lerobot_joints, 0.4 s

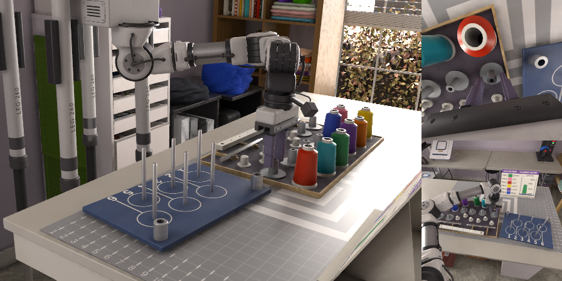R joints -38 97 85 96 82 94 121, 757 -97 49, 0 0 -100, 0 -100 0, 35. Torso joints 639. Base. Camera 1244 -1022 436, -55 77 -32, 81 59 4
{"j1.pos": -38.1, "j2.pos": 97.5, "j3.pos": 84.6, "j4.pos": 96.3, "j5.pos": 81.9, "j6.pos": 94.4, "j7.pos": 121.2, "grip.pos": 32, "t1.pos": 638.9, "forward.pos": 0.0, "left.pos": 0.0, "turn_left.pos": 0.0}

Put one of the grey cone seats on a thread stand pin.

{"j1.pos": -38.1, "j2.pos": 97.5, "j3.pos": 84.7, "j4.pos": 96.4, "j5.pos": 81.9, "j6.pos": 94.3, "j7.pos": 120.7, "grip.pos": 0, "t1.pos": 638.8, "forward.pos": -0.3, "left.pos": 0.0, "turn_left.pos": 0.0}
